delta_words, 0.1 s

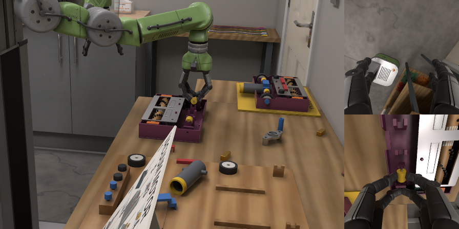R 92 462 1422, 1 100 7, -99 0 15, 12, tips 19 -14 147, 18 14 146, -18 5 143, -18 -5 143. L -267 440 1897, 0 100 0, 96 0 29, 126, tips 18 74 147, 18 -74 147, -18 -74 147, -18 74 147. Base. Camera 524, 1 35 94, 100 -4 0

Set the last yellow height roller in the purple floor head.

R down 2 tipaway 1 close 12t500521489i498466481m500478487r500521488 L right 0 B500500500
